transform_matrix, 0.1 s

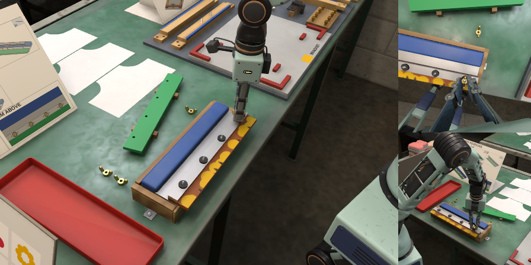R 451 16 913, -1 0 -100, 70 -71 0, 14. Base. Camera 12 571 1520, 51 -49 -70, -65 -75 5
matrix: 0.709 0.705 -0.008 0.451 0.705 -0.709 -0.004 0.016 -0.009 -0.003 -1.000 0.913; gripper: 0.014
base: 0.000 0.000 0.000

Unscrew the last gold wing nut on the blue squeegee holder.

matrix: 0.279 0.960 -0.005 0.452 0.960 -0.279 0.001 0.016 0.000 -0.005 -1.000 0.914; gripper: 0.000
